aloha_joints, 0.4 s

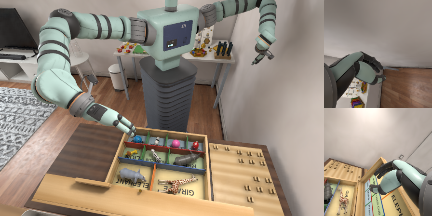R joints 108 97 -123 75 -24 57 107, 496 -474 472, 14 38 -91, 89 36 29, 28, tips 13 20 104, 20 60 105, 5 61 105. L joints 97 84 -109 118 -138 127 -83, 333 403 344, -25 -3 -97, 13 -99 0, 15, tips 13 -25 104, 20 -53 105, 5 -53 105. Torso joints 376. Base. Camera 766 -515 818, -60 35 -71, 52 86 -1
[1.701, 1.463, -1.911, 2.067, -2.409, 2.220, -1.450, 0.19, 0.013, -0.025, 0.104, 0.020, -0.053, 0.105, 0.005, -0.053, 0.105, 1.885, 1.692, -2.154, 1.311, -0.416, 1.004, 1.875, 0.34, 0.013, 0.020, 0.104, 0.020, 0.060, 0.105, 0.005, 0.061, 0.105, 0.376, 0.000, 0.000, 0.000]

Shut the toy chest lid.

[1.703, 1.463, -1.911, 2.067, -2.410, 2.222, -1.451, 0.19, 0.013, -0.026, 0.104, 0.020, -0.054, 0.106, 0.005, -0.054, 0.105, 1.826, 1.738, -2.126, 1.269, -0.223, 0.931, 1.967, 0.37, 0.013, 0.018, 0.105, 0.020, 0.060, 0.106, 0.005, 0.061, 0.106, 0.375, 0.000, 0.000, 0.000]
